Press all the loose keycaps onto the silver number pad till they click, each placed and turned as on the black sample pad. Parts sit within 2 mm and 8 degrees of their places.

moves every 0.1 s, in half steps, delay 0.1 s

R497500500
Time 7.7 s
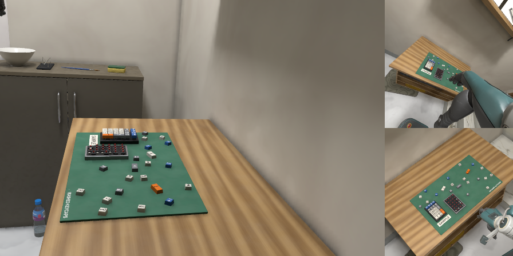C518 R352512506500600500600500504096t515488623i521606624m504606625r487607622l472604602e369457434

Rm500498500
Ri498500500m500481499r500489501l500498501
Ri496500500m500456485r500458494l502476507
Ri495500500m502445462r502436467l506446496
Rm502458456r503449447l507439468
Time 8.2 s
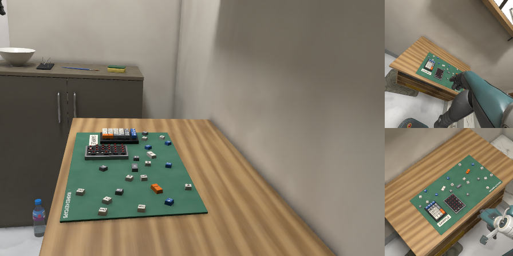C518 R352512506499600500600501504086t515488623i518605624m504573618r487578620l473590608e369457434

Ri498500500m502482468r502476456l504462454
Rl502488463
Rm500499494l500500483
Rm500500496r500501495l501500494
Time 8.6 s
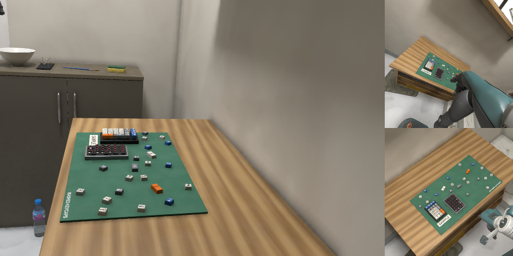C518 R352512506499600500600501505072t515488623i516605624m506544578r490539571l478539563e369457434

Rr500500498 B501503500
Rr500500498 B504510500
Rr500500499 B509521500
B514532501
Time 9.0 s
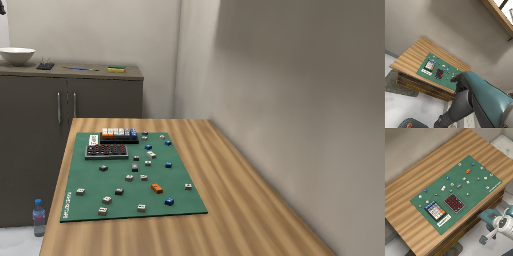C518 R352512507500600500600500504072t515488623i516605624m506544575r490540568l479539559e369457435

B518542501
B521548501
B523553500
B524556500
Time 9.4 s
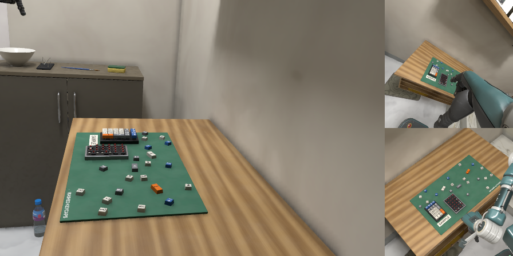C518 R360512527500600500600500505072t515488623i516605624m506544575r490540567l479539559e376457452

B524557501
R497500500 B523555501
B522552501
B520546500
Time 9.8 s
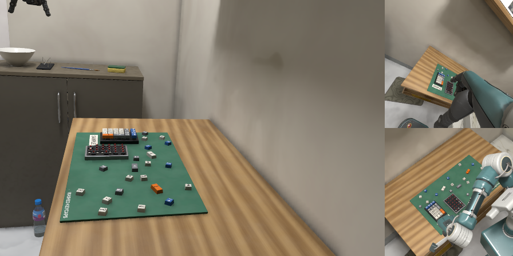C518 R368512549499600500600501505072t515488623i516605624m506544575r490540567l479539559e385457477

B517539500
B513530500
B509521501
B504510501
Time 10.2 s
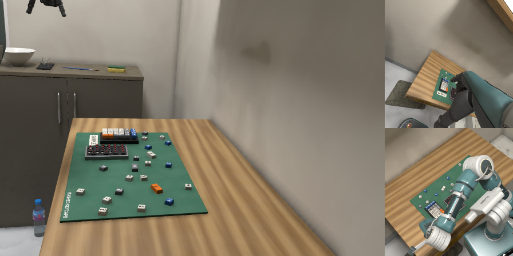C518 R375512568499600500600501505072t515488623i516605624m506544575r490540567l479539559e391457494

hold
hold
hold
hold
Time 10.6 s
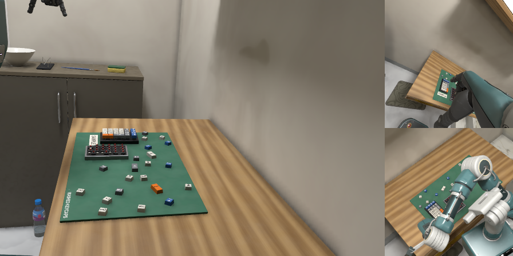C518 R374512568500600500600500505072t515488623i516605624m506544575r490540567l479539559e392456497

hold
hold
hold
hold
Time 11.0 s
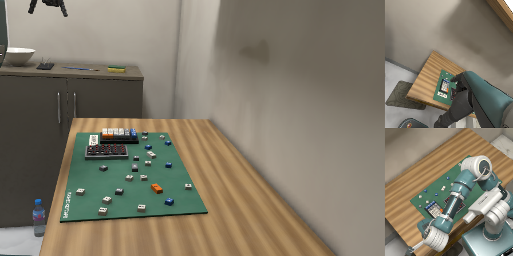C518 R375512569499600500600501505072t515488623i516605624m506544575r490540567l479539559e392457497

R508508483t500504501i500497501e501490480
R523518467t500509501i500491501e496478456
R544530441t500511501i500489501e490464423
R560540418500502500500t500512500i500488500e506476405
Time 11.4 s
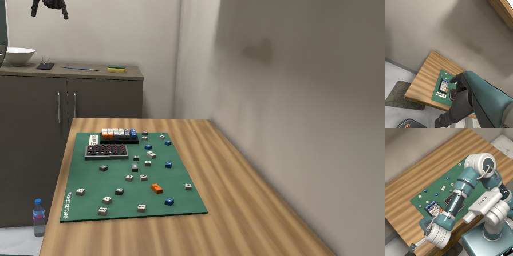C518 R378515565499600500600501505062t515494624i516599625m506544575r490540567l479539559e392454493

R569544404t500511496i500488491
R573548402500502500500t500512489i500487485
R574550403t500512483i500489484
R573552402t501509486i501490490
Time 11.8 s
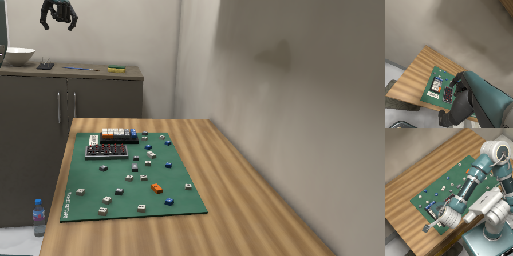C518 R394525545499600500600501504038t516510618i516581614m506544575r490540567l479539559e398454472

R571550404498502499500t501510492i501490497
R571550404t501510497i501490499e523546391
R571550404500502497500t501511499i501490500e514550386
R571550404500502497500t501509500i501495500e508560384
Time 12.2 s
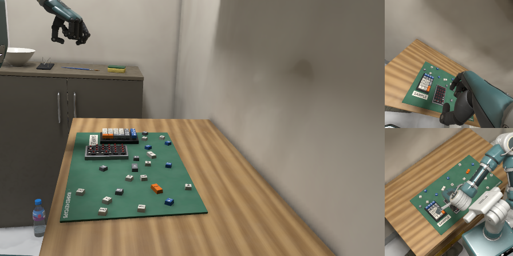C518 R410536523499600500600501503019t517522607i517569608m506544575r490540567l479539559e406463449

R573550405i501496500e498568384
R573550405498502499500t500500501r500500499e486572386
R573550405t499497499i501493498m500500498r500500498l500500499e475576390
R573550405498502499500t500498500i500499500m500499500r500500499l500501500e464576397
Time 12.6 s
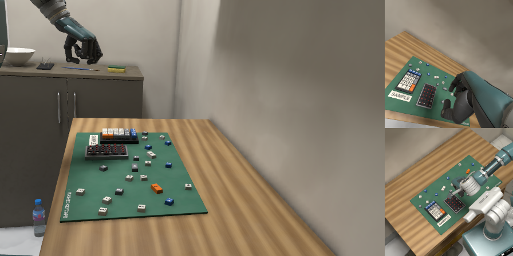C518 R425547502499600500600501502011t517529607i518564608m506544574r490540567l479539559e405477424

R573550405t500501499i500499500e455574406
R573548405500504497500t501508498i501496498m500500499r500501499l500500499e450572415
R574548403t500502500i499501500m500501500r500500501l500500501e448568428
R574550403t500501500e448560441
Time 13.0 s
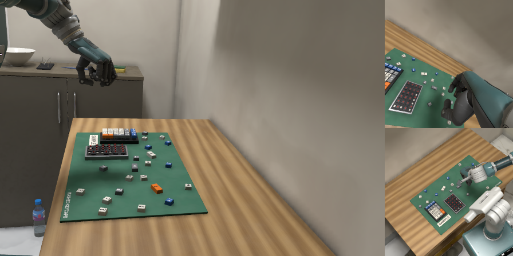C518 R441558482499600501600501501006t518531606i519560606m506543573r490540565l479539559e396493404

R574548403498502499500m500500501r500500501
R573548405
R573548405
R573548402500502497500e473532479
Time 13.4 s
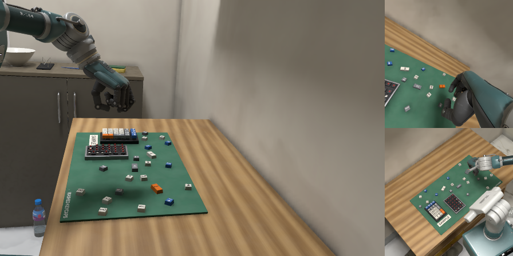C518 R457569461499600500600501500008t517530606i518563608m506544574r490540566l478539560e387504393

R574548403e486520489
R573544405500502497500
R572530409
R565516419501502498500
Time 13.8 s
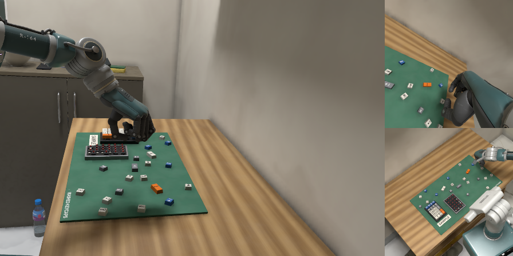C518 R472580440499600500600501499008t517530606i518563608m506544574r490540566l478539560e384509391

R549522442
R530532465500502497500e510522503
R512526484
hold
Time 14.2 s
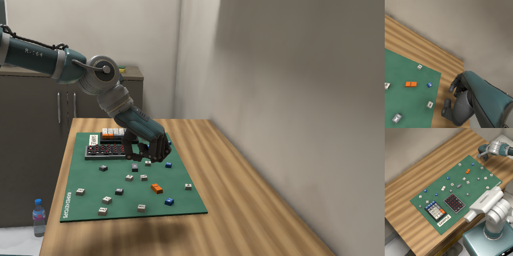C518 R482586428500600500600500498008t517530606i518563608m506544574r490540566l478539560e386512391

hold
hold
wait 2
R498498503
R496496505
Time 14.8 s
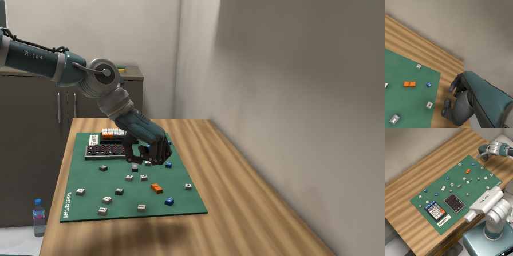C518 R482586428500600500600500498008t517530606i518563608m506544574r490540566l478539560e386513391

hold
hold
hold
R498504503
R498516503e502518501
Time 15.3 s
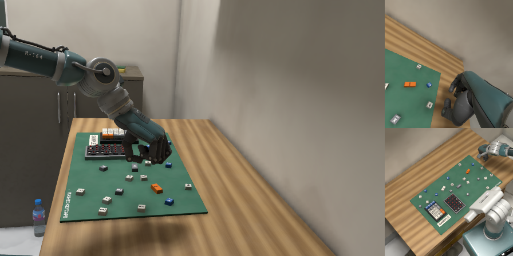C518 R482586428500600500600500498008t517530606i518563608m506544574r490540566l478539560e386513391

R498534503e502536501
R497546500e500548500
R499546502e502550501
R499542502e500548500
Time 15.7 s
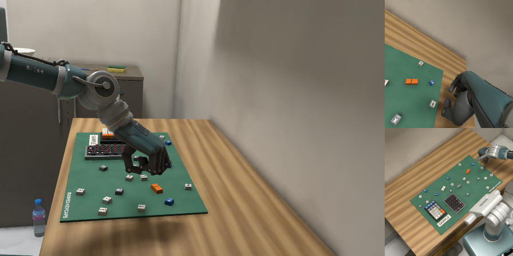C518 R482594428500600500600500498008t517530606i518563608m506544574r490540566l478539560e386519391

R498530503e500536500
hold
hold
hold
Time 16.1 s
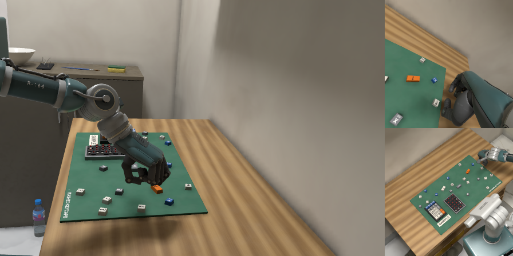C518 R482599428500600500600500498008t517530606i518563608m506544574r490540566l478539560e386527391

hold
hold
R494526501
R492550501502498501500
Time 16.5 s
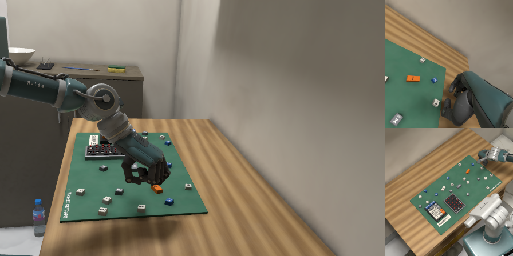C518 R482599428501600500600499498008t517530606i518563608m506544574r490540566l478539560e386526391

R490560500
R492550501502498501500
R493536502
R498524503
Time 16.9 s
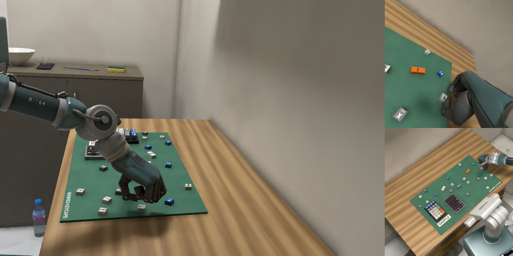C518 R480611428499600502600501499008t517530606i518563608m506544574r490540566l478539560e387530392

R498516503
R498512503
R499506502
hold
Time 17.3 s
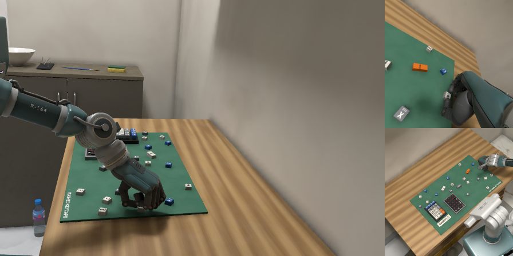C518 R480615428499600502600501499008t517530606i518563608m506544574r490540566l478539560e388532392

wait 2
R496498502
R495496503
hold
R498498503
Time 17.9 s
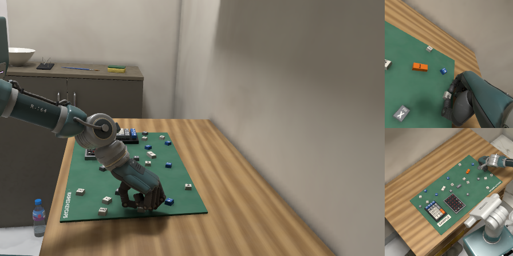C518 R480615428499600502600501499008t517530606i518563608m506544574r490540566l478539560e388532392

hold
hold
Rt500505500i500495500
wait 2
Rt500499499i500499499
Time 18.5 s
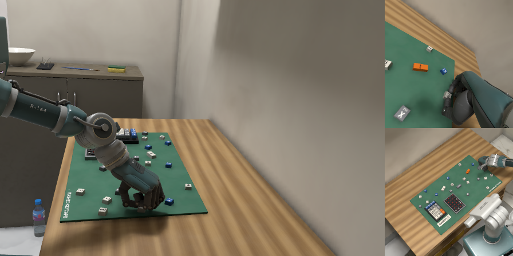C518 R480615428499600502600501499004t517533606i518561608m506543574r490540566l478539560e388532392

Rt501501498i501497498m500500499r500500498l501500498
Rt501502498i501496498m500500497r500500497
R499492502t501503499l501500497
R498480503t500503499m500500497r500500497
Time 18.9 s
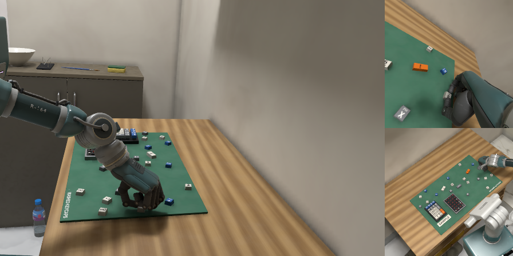C518 R480615428499600502600501499005t518532606i518560608m506543573r490540566l479539559e388532392

R494474508498492499500t500504498i501496498m500500497r500500497l500500498
R488472518498478499500m500500497r500500497l500500498e492486497
R483478535500460500500m500500497r500500497l500500498
R476486553500440500500
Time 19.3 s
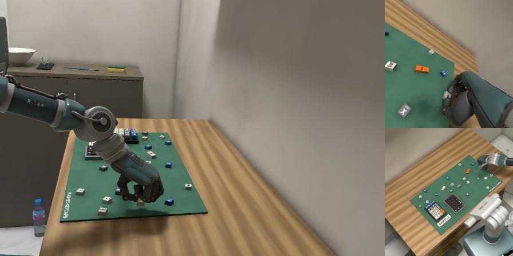C518 R479611430499600501600501507004t518533606i519560608m506543569r490540562l479540556e387530391

R470492560500428500500m500500497r500501498l500501498
R469492565501424498500e503520500
R468494566501422498500
R465494569501416498500m500501499r500501499l500501499
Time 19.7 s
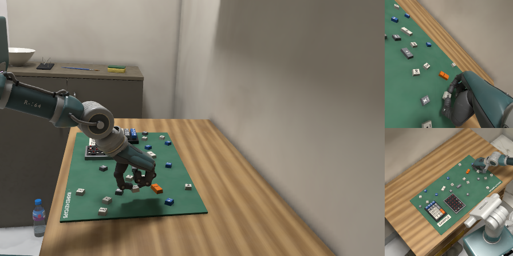C518 R474608442499600501585500552004t518533606i519560608m506544566r490541559l478540553e386530391

R462492577501408498500
R460492583500404500500
R458492584500402500500r499501499
R460492586500402500500
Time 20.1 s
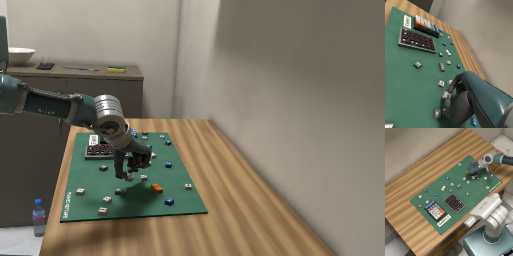C518 R466607457500600501536499593005t518533606i519560608m506544565r490541558l478541553e392535395

R460492583500402500500
R460492583500402500500
R460494583500402500500e572508577
R460494583500402500500e572500586
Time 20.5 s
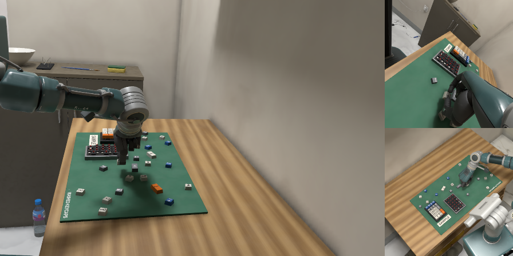C518 R458605474500600501466499594005t518533606i519560608m506544565r489542558l478541553e406539406

R460492583500402500500e566496591
R461492581498404499500e563502601
R460492583498404499500e555492605
R459500580500406500500e550492611
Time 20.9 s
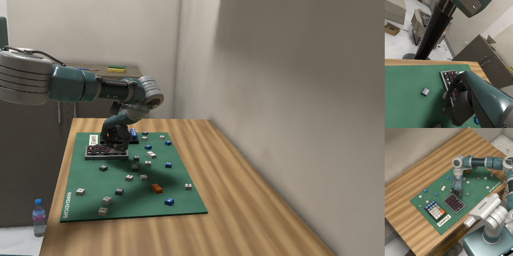C518 R450604491500600502412499548005t518533606i519560608m506544565r489542558l478541553e420539425

R463498575500410500500e539492608
R470498560498430499500e526494587
R479504539498454499500
R488506518500474500500
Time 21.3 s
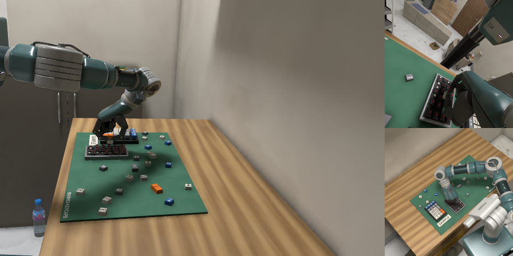C518 R444604505499600502400499491005t518533606i519560608m506544565r489542558l478541553e428537446

R494504508
hold
hold
R499502502
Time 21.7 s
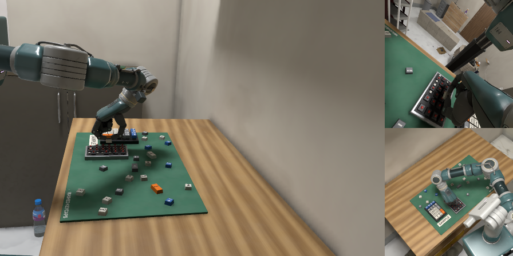C518 R442604509499600501403499475005t518533606i519560608m506544565r489542558l478541553e429537450

R499512502497504498500
R500520500494506498500
R500520500
R499516502
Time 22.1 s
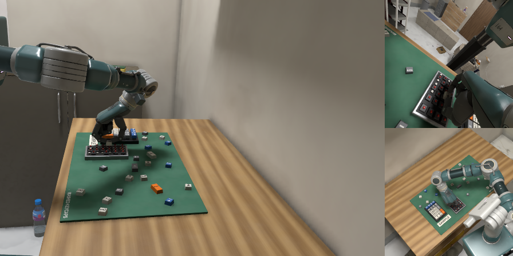C518 R442607509500600499403500477005t518533606i519560608m506544565r489542558l478541553e429538450

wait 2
R499500502
hold
Rt500503499i500497499
Rt500501500i500499500
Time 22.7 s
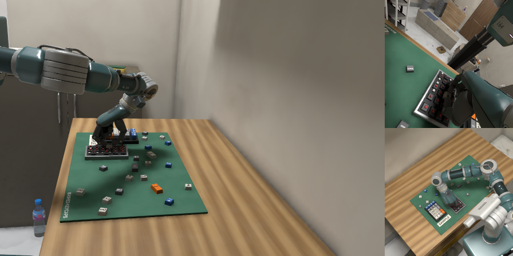C518 R442609509500600499403500478005t518533606i519560608m506544565r489542558l478541553e429540451

Rt500499500i500501500
Rt500498500i500502500
R499494502t500497500i500503500
R499488502t500498500m500499504r500499502l500500502
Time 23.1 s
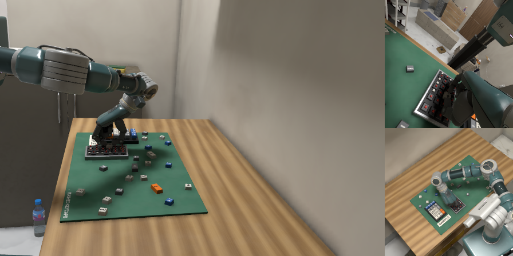C518 R442609509500600499403500478006t518532606i519561608m506544565r489542558l478541553e429540451

R502484504i499502500m500500506r501497503
R514488508502500491500m500500506r500499506l501498504
R526494513504500485500m500500505l500499503e502486507
R518498509503500487500m500500504
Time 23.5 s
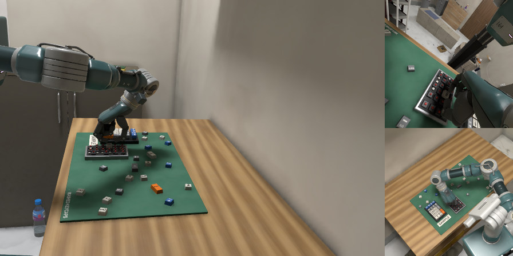C518 R445607510504600500403504478009t518530606i518564608m506544571r490540562l478540556e429538451

R506500505m500500502r500500502l500500502
Rm500500502r500500502
hold
Rl501500501
Rr500500501
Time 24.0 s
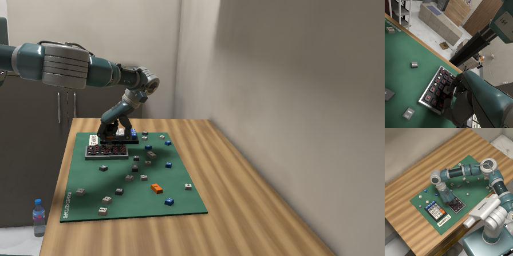C518 R447607511508600501403508478009t518530606i518564608m506544574r490541565l478540559e429537451

R496500502l501499501
hold
R497500500
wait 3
R499514502
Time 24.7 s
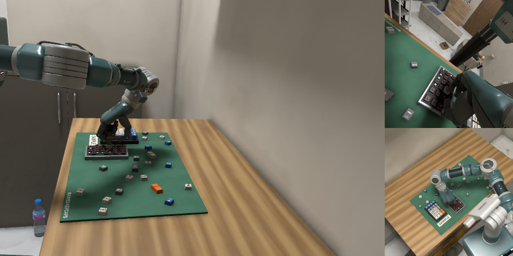C518 R446607510508600501403508478009t518530606i518564608m506544574r490540566l479539559e429537451

R499526502
R496520502
R499514502
hold
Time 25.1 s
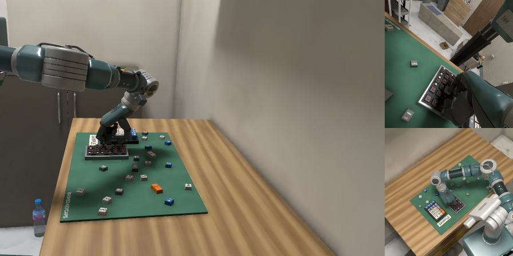C518 R446609510507600501403507478008t518530606i518562606m506544574r490540566l479539559e429538452

Ri499502503
R502510501i499502504
R502498501
R503484500501502498500i499503505
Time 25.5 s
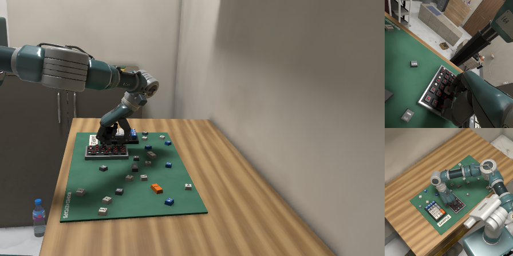C518 R446609510507600500403507478008t518530606i518563606m506544574r490540566l479539559e429539452

R509476489501512498500
R517474472503526500500i499500500e493486464
R534482448503550502500i500499498e486494443
R550494427503570502500e479500427
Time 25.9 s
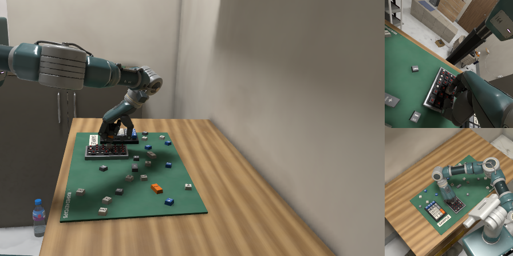C518 R449605508507600501401507487009t518530606i517565610m506544574r490540566l479539559e429537448

R557500415503582502500e474510420
R560500412503586502500i500499499e471510424
R561498413503586505500e469508432
R560498415503584505500e470508441
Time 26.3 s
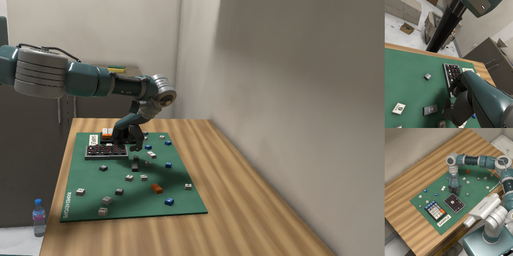C518 R462605488504600499413504550009t518530606i518564608m506544574r490540566l479539559e423537432

R557504418502580504500e471510449
R553512424501574506500e479516463
R539528444501556506500e488522480
R523540467500534503500e491522493
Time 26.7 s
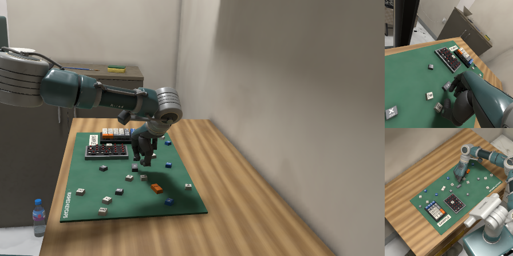C518 R474606471499600499454500589009t518530606i518564608m506544574r490540566l479539559e418539421

R510528487500516500500
hold
R496500502
hold
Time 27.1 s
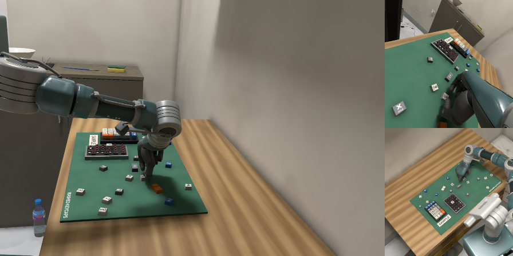C518 R476611468498600500464499593009t518530606i518564608m506544574r490540566l479539559e416542420

hold
hold
R498506503
R499514504498498499500
R498516503
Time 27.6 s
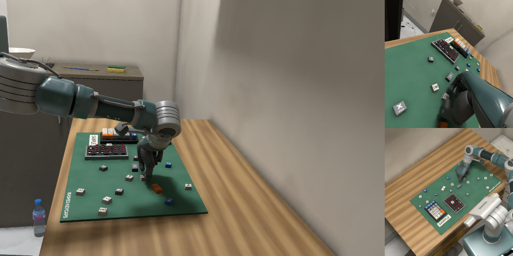C518 R476612468498600500464500593009t518530606i518564608m506544574r490540566l479539559e416543419

R499512502
hold
hold
hold
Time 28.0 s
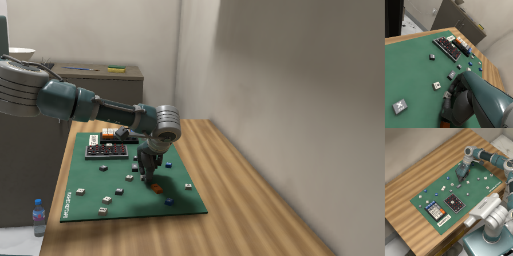C518 R477615468498600499463500593009t518530606i518564608m506544574r490540566l479539559e417544420

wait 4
Rt500505500i501495500
hold
Ri501495500
Rt500499500i500499500
Rt500501498i500497498m500500499r500500499l500500499
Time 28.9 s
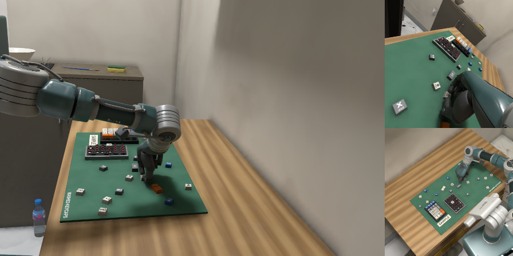C518 R477614468499600499463500593004t518533607i518560608m506544574r490540566l479539559e417544420

Rt500502498i500496498m500500497r500500497l500500497
R498492503
R498480503t500504498i501496498m500500497r500500497
R491472508m500500497r500500497l501501498
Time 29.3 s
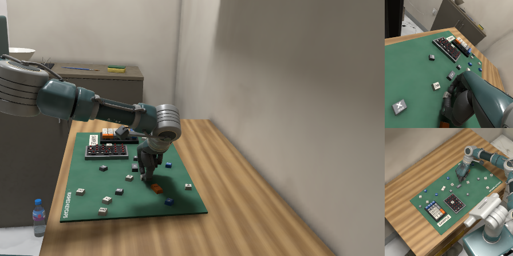C518 R477614468498600499463500593004t518533606i518560608m506544572r490540563l479539557e417544420

R479470519m500500497l501501498
R462476539500502500500m500500497r500500497l501501498
R442482561500506500500m500500497r500500497l500500498e481482472
R425484576500508500500e483482474
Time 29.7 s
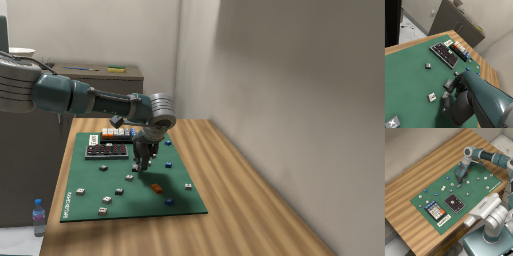C518 R471608474499600499464500593004t518533606i518560608m506544568r490540560l479540554e415541417

R420484582500508500500m500500497r500501498l500501498e485484478
R418486583503508500500e490486487
R418486583502508501500
R421486583502508501500m500501499r500501499
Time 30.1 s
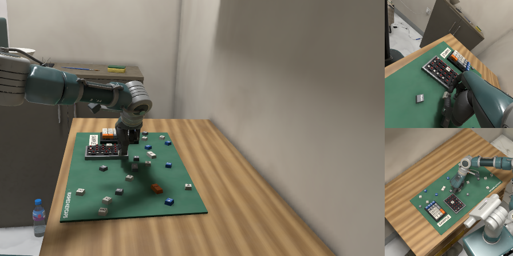C518 R454605491499600500470500595004t518533606i518560608m506544565r490541558l479541552e412537412

R422496579500506500500
R436498564500506500500e510488510
R457502545
R476506524
